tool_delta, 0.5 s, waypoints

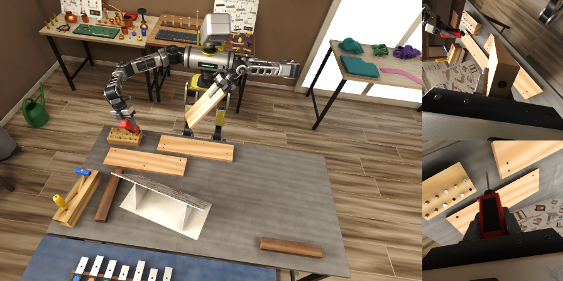R -352 975 845, 31 92 -23, 90 -36 -23, 42. L 71 835 969, -60 78 -20, 74 63 24, 18. Base. Camera 1921, 6 78 62, 100 -8 0

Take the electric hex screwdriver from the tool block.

R491520527485499572490 L500500499501500500482 B500500500
